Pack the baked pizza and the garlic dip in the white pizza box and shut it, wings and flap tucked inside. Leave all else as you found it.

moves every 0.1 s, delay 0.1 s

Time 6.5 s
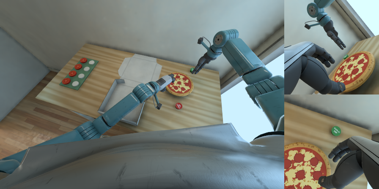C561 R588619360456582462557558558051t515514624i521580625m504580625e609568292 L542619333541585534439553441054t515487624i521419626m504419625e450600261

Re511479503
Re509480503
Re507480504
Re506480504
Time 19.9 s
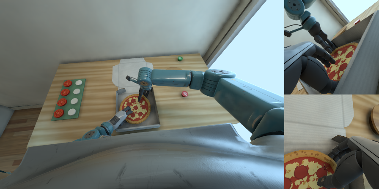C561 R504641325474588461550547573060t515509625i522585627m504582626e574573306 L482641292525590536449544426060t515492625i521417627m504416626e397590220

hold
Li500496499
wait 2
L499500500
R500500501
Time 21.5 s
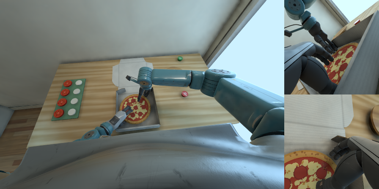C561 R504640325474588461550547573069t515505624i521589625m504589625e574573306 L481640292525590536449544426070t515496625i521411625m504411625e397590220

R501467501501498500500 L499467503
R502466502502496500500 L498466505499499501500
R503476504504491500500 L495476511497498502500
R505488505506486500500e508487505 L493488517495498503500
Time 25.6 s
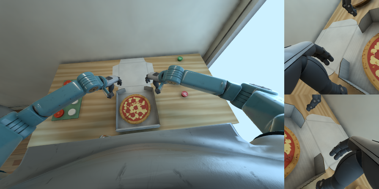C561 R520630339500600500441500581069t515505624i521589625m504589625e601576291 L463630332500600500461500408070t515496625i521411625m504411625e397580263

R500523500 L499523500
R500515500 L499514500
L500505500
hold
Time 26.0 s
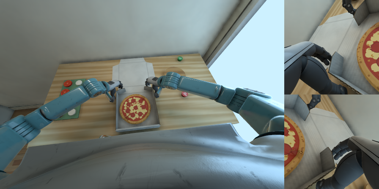C561 R520639339500600500441500581069t515505624i521589625m504589625e600580289 L463639332500600500461500408070t515496625i521411625m504411625e399583261

hold
R497499498500493500500t500505500i500497500m500497500 L503500498500506500500t500498500i500503500m500503500
R495499495500487500500t500510500i500491500m500491500 L505500496500513500500t500493500i500508500m500508500
R496500494500484500500t500514500i500488500m500488500 L505500495500517500500t500489500i500512500m500512500
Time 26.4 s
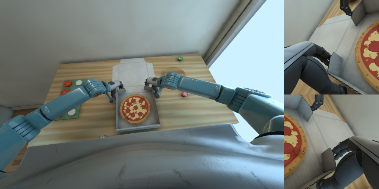C561 R519639338500600500436500576066t515507624i521588625m504587625e600579290 L464639332500600500456500410068t515495625i521413625m504413625e399583261

R497500494500483500500t500500501i500488500m500488500 L505500495500518499500t500490500i500512500m500512500e492488508
R498500495500483500500t500497500i500501500m500488500 L503500495500517499500t500490500i500504500m500512500e492487508
R499500496500484500500m500488500 L502499496500516500500t501503500i500496500m500512500
R500500496500485500500m500489500 L501499497500515500500m500512500
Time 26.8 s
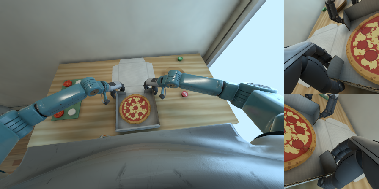C561 R518639336500600501419500558051t515510625i521579626m504572625e602575292 L465639329500600500434500425044t515485625i521423626m504428625e396578264

R501500496499486500500t501506500i500492500m500502500 L501500497500514500500t501495499i500507499m500499499
R501500497499486500500t501514499i500486499m501503499 L500500497500513500500t501485498i500514499m500498499
R501500498500487500500t501520497i500483497m501501498 L499500497500513500500t501478496i500517497m500499498
R502500498500488500500t501515498i500489498 L498500497499512500500t501484497i500511498
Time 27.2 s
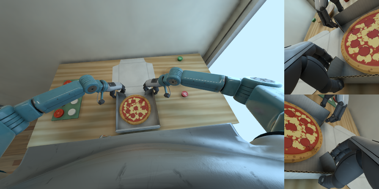C561 R518639335500600500408500540039t515517624i521573625m504569625e602571295 L465639328500600500420500440035t516480624i521428625m504431624e395575267

R501499498500488501500t501514497i500490498m500493499 L499500498500512500500t501486497i500509498m500505499
R501499499500489501500t502513498m500493500 L500499498500511499500t502487497i500507499m500505499
R501499499500489500500t502513498i499494499 L500499499500511499500
R501499499500489500500t502515497i499493499m500494499 L500499499500511500500t502487497i500506499m501505500
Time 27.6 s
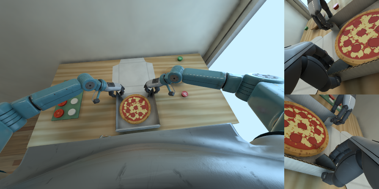C561 R519639334500600500403500524022t515526623i521562623m505562623e602568297 L464639327500600500411500454018t515471622i521438623m504437623e394572268

R500499499500489500500t502514496i500492499m500494499 L500499499500511500500i500506499m501505500
R500499499500490500500t502514496i500493499m500494499 L499499499499510500500t502488497i500506499m500505500
R500499499500490500500t502513497i500494499m500495500 L499499499499510500500t502488497i500505499m500504500
R500499499499491500500t502512497 L500499499500509500500t502488497i499505499m500504500
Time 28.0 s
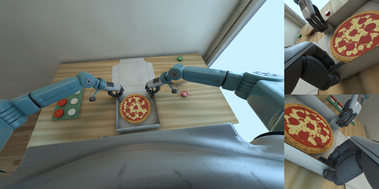C561 R520639334500600501400500508008t515532622i521555623m505555623e602567298 L463639327500600500405500469008t515466622i521443623m504442623e395571270

R500499499499493500500t502513497i500495499m500496500 L501499499500507500500t502488497i499505499m500504500
R499499499500496501500t501509498i500497500
Rt501504499i500500501m500498500 L502499499500501499500t501493498i500502500
R499499499500500500500t500501500i500502502m500499501 Lt501497499i501500501m500501500
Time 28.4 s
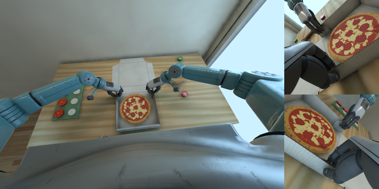C561 R521639333500600500400500500004t515534623i521553623m505553623e601567299 L463639327500600500403500477003t516464622i520446623m504445623e395571271

Rt500500501i500504502m500500501 L501499500500500500500t501499500i501498501m500500501
R499500500t500499501i500502501m500501501 L501500500t500501501i500497502m500499501
R499500500t500501500i500499500m500498500 L501500500t500503501i500497501
Lt500501501i500500501m500501500
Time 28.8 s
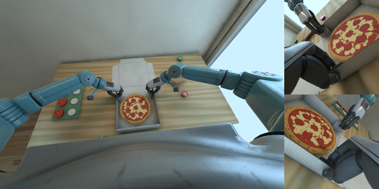C561 R521639333500600500400500500009t515531624i521556625m504554625e601567299 L463639327500600500403500477008t516466623i521442625m504444625e395571271

Rt500501500
Lm500501500
hold
Rt500501500
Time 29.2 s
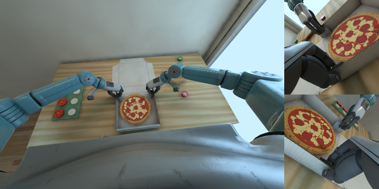C561 R520639333500600500400500500008t515531624i521555625m504552625e600567299 L463639327500600500403500477009t516467624i521443625m504445625e395571271

Rm500499500 Lt500501500
R499500501500504500500t500501500m500499500 L500500501500496500500t500505500i500495500m500494501
R498500501500508500500t500499500i500501500m500501500 L502500502500492500500t500515501i500483501m500482502
R497500502500510500500t500499500i500502500 L503500502500490500500t500521500i500477500m500478500
R497500502500510500500t500498500i500503500m500502500 L503501502500490500500t500518500i500480499m500478499
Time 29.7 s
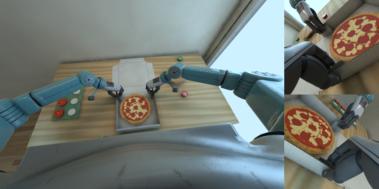C561 R520639334500600500400500505009t515530625i521555625m504553625e601567299 L463639327500600500404500471020t515473624i521436626m504438626e395571271

R497500502500511500500t500499500i500503500m500503500e501498501 L502500503500489500500i500488499
R497501503500511500500t500496499i500506500m500507499 L502500503500489500500
R497500503500511500500t500491499i500512500m500515499 L502500503500489500500
R497500503500511500500t500485499i500520500m500518500 L502500504500489500500
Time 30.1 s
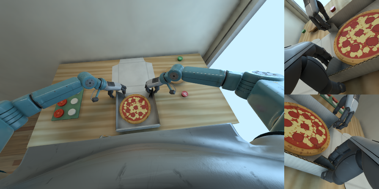C561 R519639335500600500402500521018t515525625i521560625m504557625e601567299 L465639328500600500410500457059t515490624i521416625m504416625e395572270

R498500503500511500500t501481499i500521500m500517501 L501500504500489500500
R498500503500512500500t500487500i500515500m500516501 L501500504500489500500
R498500504500512500500t500496500m500511500 L501500504500488500500
R498500505500513500500t500502501 L501499505501487500500
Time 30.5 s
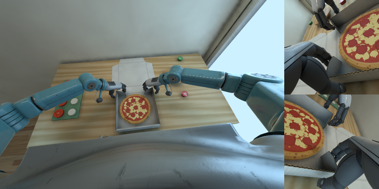C561 R518639336500600500407500538058t515507624i521582625m504578626e602569297 L465639330500600499418500442060t515491624i521416625m504416625e395573269

R499500505500514500500t500503500 L500500505501486500500
R500500505500514500500t500502500 L499500505500486500500e502505497
R500500505500514500500 L499500505500486500500e503505498
R500499505501513500500 L499498505500487500500
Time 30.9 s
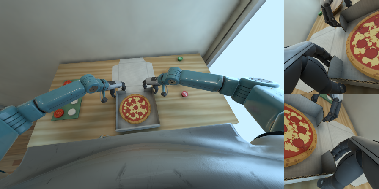C561 R517639338500600500417500555061t515509624i521585625m504584625e601572295 L465639332500600500432500427060t515491624i521416625m504416625e396576267

R500488503501508500500 L499488503500491500500
R502476501500503500500 L499476501
R510468503500504501500 L497469503499497498500
R520470505499507502500 L494470506496494495500
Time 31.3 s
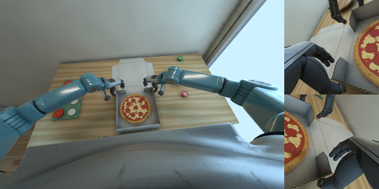C561 R518634340500600500424499566060t515509624i521585625m504584625e601573294 L465634333500600500442500419060t515491624i521416625m504416625e396576266

R533480510499511504500 L491480509495490492500
R544493513499515505500 L490493511494488490500
R549499514499517506500e529487479 L489499512493487489500
R549500514499517506500e527485480 L488500512493487488500
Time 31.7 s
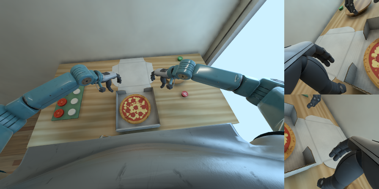C561 R531625343494600500436497577060t515509624i521585625m504584625e612567290 L462625337511599494453500412060t515491624i521416625m504416625e393573267

R549500515499517506500 L488500511493487488500
R550501514499517506500 L488500511494487489500
R550500514499517505500 L488500511494487490500
R549500514499517505500 L488500511493487489500
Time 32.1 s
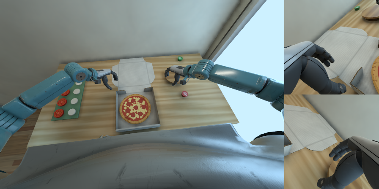C561 R551625350485599501458493590060t515509624i521585625m504584625e622561281 L457625341530595488471497404060t515491624i521416625m504416625e393573265

R549500514499517506500 L488500511493487489500
R549500514499517506500 L489501511493487489500
R550500514499517505500 L489501511494487489500
R549500514499517505500 L489501511494487489500
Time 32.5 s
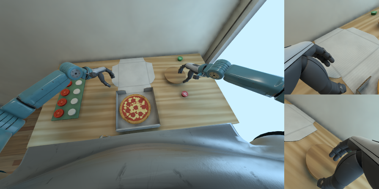C561 R572625356477597504483492598060t515509624i521585625m504584625e628557274 L453625346548587486489490401060t515491624i521416625m504416625e393574265

R549500513499517506500 L488500511494487489500
R549500514499517506500 L488500510493487489500
R549500514499517505500 L488501510493487489500
R549501514499517505500 L489501510493487489500
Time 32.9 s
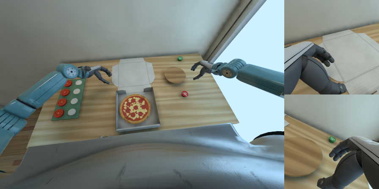C561 R593625362470595509509494599060t515509624i521585625m504584625e631553271 L448624351564576489506481402060t515491624i521416625m504416625e393575264

R549501513500518506500 L489501510494487490500
R549500513500517506500 L489500510494487490500
R548501513499517505500e497500507 L489501510493487489500
R545503514499516505500 L489501510493487489500
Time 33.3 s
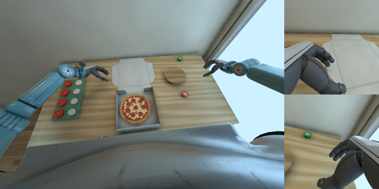C561 R614625368465592516534497594060t515509624i521585625m504584625e631553271 L444624355577564496521470407060t515491624i521416625m504416625e394577264

R532510510499511503500 L489501510493487489500
R518517504500506501500 L490502510494487489500
R507514501500503500500 L490507509494487490500
R502506501 L490512508494488490500
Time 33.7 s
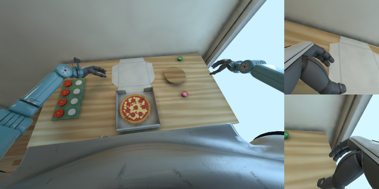C561 R628629372463591521549500587060t515509624i521585625m504584625e628556275 L440624360586550506531456416060t515491624i521416625m504416625e396578265

L494518506496492493500
L498522502e510505505
L500516500e505502503
hold
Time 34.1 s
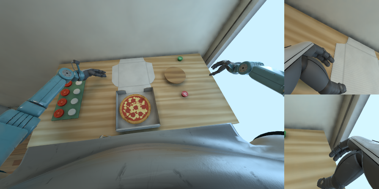C561 R629630373463591521550500586060t515509624i521585625m504584625e627557276 L437631362590542514536448423060t515491624i521416625m504416625e400581266

hold
hold
L500500500 B500498503
B502493514
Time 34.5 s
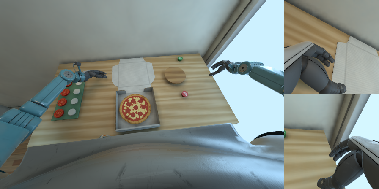C561 R628630373464591521550500586060t515509624i521585625m504584625e627557276 L437633362590542514536448423060t515491624i521416625m504416625e400581266

B504486531
B506480546
B507475557
B509472563
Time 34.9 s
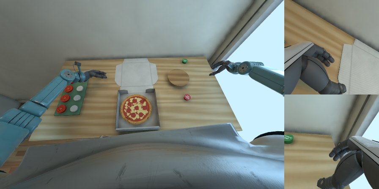C561 R628630373464591521550500586060t515509624i521585625m504584625e627557276 L437633362590542514536448423060t515491624i521416625m504416625e400581266

B509471565
B509472563
B507476556
B506481544
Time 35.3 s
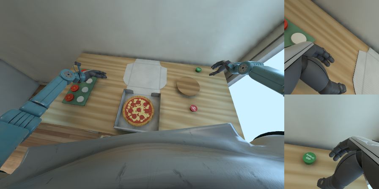C561 R628630373463591521550500586060t515509624i521585625m504584625e627557276 L437633362590542514536448423060t515491624i521416625m504416625e400581266

B504487530
B502494514
hold
hold
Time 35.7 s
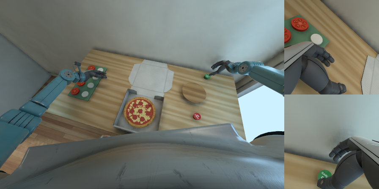C561 R628630373463591521550500586060t515509624i521585625m504584625e627557275 L437633362590542514536448423060t515491624i521416625m504416625e400581266

hold
hold
R501511500
R501521500
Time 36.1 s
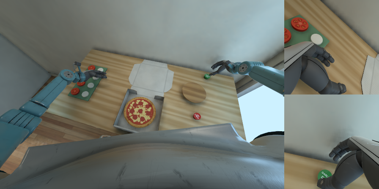C561 R628630373464591521550500586060t515509624i521585625m504584625e627557276 L437633362590542514536448423060t515491624i521416625m504416625e400581266

R500527501
R501527501
R501526500
R501523500
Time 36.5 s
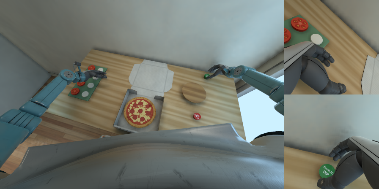C561 R629640373463591521550500586060t515509624i521585625m504584625e622564278 L437633362590542514536448423060t515491624i521416625m504416625e400581266

R500514500
R500505500
hold
hold
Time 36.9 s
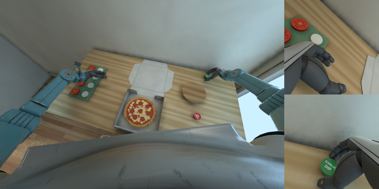C561 R629646373464591522550500586060t515509624i521585625m505584625e618569280 L437633362590542514536448423060t515491624i521416625m504416625e400581267

Rt500503500i500497500m499498500
Rt500505500i500495500m499496500
Rt500505500i500495500
Rt500505500i500495500m500496500
Rt500504500i500495500m500496500
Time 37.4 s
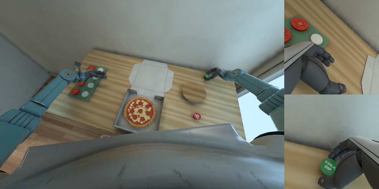C561 R629646373464591522550499586052t515514624i521580625m504582625e618569280 L437633362590542514536448423060t515491624i521416625m504416625e400581266

Rt500504500i500495500m500496500
Rt500504500i500496500m500496500
Rt500504500i500496500m500496500
Rt500504500i500496500m500496500
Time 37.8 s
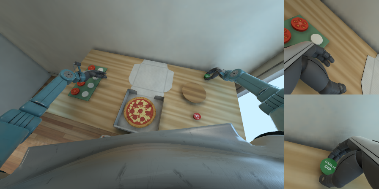C561 R629646373464591522550499586043t515518624i521574625m505579625e618569280 L437633362590542514536448423060t515491624i521416625m504416625e400581266

Ri500496500m500496501
Rt500499500i500501500m499496501
Rm499496501
Rm500495500
Rm500495500
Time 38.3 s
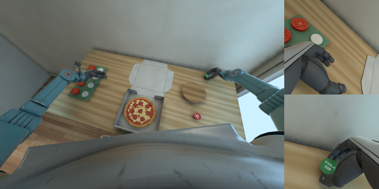C561 R629646373464591522550499586041t515518624i521574625m504575626e618569280 L437633362590542514536448423060t515491624i521416625m504416625e400581266

Rm500494500
hold
Rm500498500
Rt500505500i500498500
R499500499
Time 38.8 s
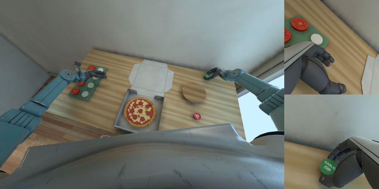C561 R629646373464591522550499586040t515518624i521574625m505571626e618569280 L437633362590542514536448423060t515491624i521416625m504416625e400581266

R499488499i500498500
R499473499t500504499i500497499m500497499
R499459499500498500500t500504499i500497500m500496499
R495454496500496500500
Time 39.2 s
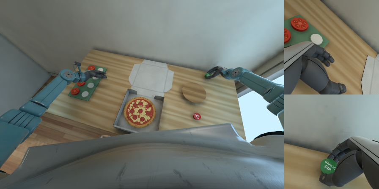C561 R629641373464591521550500586038t515520625i521573625m505572626e622564278 L437633362590542514536448423060t515491624i521416625m504416625e400581266

R484463488500488501500
R472476479500478501500
R465489475500473500500
R463497474500471500500
